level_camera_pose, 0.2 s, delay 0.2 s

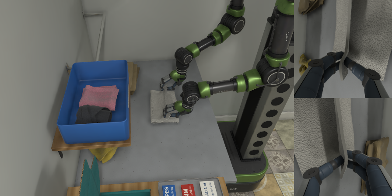R 67 955 1095, -69 72 -8, -72 -70 -3, 0, tips 0 -5 142, 12 8 145, -12 8 145. L 73 954 889, -68 69 25, 72 70 3, 0, tips 0 6 146, 12 -5 147, -12 -4 147. Base. Camera 1001, -2 68 73, 100 3 0
R517739524431572492428430497000t500500500i500500500m500500500 L518738472432569525572570503000t500500500i500500500m500500500 B500500500

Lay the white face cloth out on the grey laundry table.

R526743524427567492433426497000t500514492i500487494m500487494 L528743473428565525567574503000t500473484i500521488m500520489
